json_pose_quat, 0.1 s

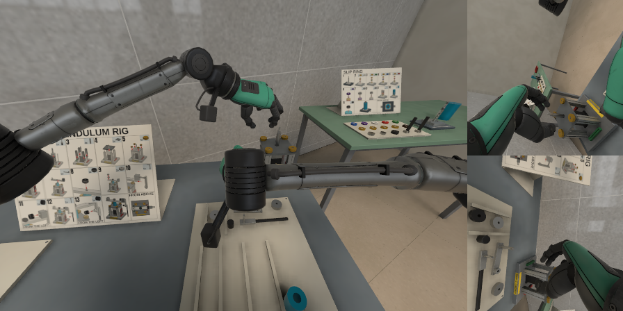R 509 9 926, 53 -47 -70, 65 76 -2, 36, tips 15 21 125, 24 72 125, 6 72 125, -10 40 66, -22 39 60. L 615 -21 1033, 51 -17 -84, 0 98 -20, 35, tips 15 -22 125, 24 -72 126, 6 -72 125, -10 -40 66, -21 -39 60. Base. Head 6 21. Camera 203 10 1208, 81 10 -57, 10 -99 -3
{"right": {"position": [0.509, 0.009, 0.926], "rotation": [0.360, 0.314, 0.867, -0.141], "gripper": 0.036, "thumb": [0.015, 0.021, 0.125], "index": [0.024, 0.072, 0.125], "middle": [0.006, 0.072, 0.125], "ring": [-0.010, 0.040, 0.066], "little": [-0.022, 0.039, 0.060]}, "left": {"position": [0.615, -0.021, 1.033], "rotation": [0.262, -0.028, 0.960, -0.098], "gripper": 0.035, "thumb": [0.015, -0.022, 0.125], "index": [0.024, -0.072, 0.126], "middle": [0.006, -0.072, 0.125], "ring": [-0.010, -0.040, 0.066], "little": [-0.021, -0.039, 0.060]}, "base": [0.000, 0.000, 0.000], "head": [0.107, 0.362]}

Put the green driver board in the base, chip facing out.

{"right": {"position": [0.509, 0.008, 0.926], "rotation": [0.358, 0.315, 0.868, -0.141], "thumb": [0.014, 0.021, 0.125], "index": [0.024, 0.072, 0.126], "middle": [0.007, 0.073, 0.125], "little": [-0.021, 0.039, 0.060]}, "left": {"position": [0.609, -0.018, 1.041], "rotation": [0.287, 0.045, 0.951, -0.107], "thumb": [0.016, -0.022, 0.125], "index": [0.024, -0.073, 0.126], "middle": [0.005, -0.071, 0.125], "little": [-0.021, -0.039, 0.059]}}
